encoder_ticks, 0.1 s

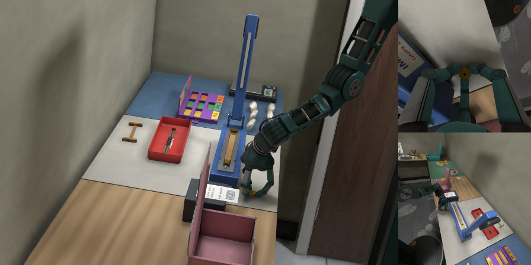R joints -44 16 55 -39 -82 -68, 376 192 16, 0 1 -100, -53 85 1, 21, tips 0 -19 152, 17 10 152, -16 9 152. Torso joints 833. Base. Camera 356 1818 938, 11 -90 -42, -98 -17 11
1545,2225,2672,1604,1110,1274,21,0,-19,152,17,10,152,-16,9,152,833,0,0,2048

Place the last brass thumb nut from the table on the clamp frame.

1545,2214,2714,1606,1086,1254,6,0,-12,149,8,5,148,-8,4,148,833,0,0,2048
